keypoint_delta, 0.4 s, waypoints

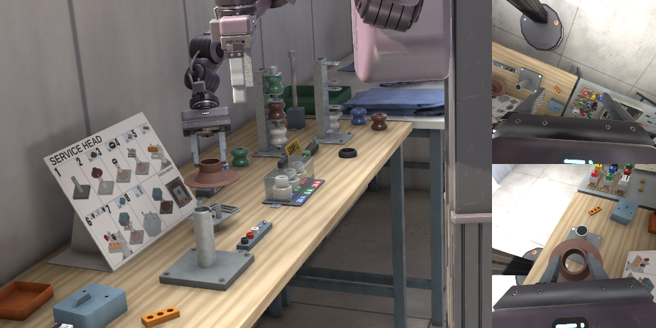R -126 544 1783, 5 77 -64, -100 0 -7, 50. L -26 284 1324, 0 100 0, -10 0 -100, 110. Base. Camera 1590, -2 30 95, 100 8 0

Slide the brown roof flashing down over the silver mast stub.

R479504402496499501516499498 L500500499 B500500500
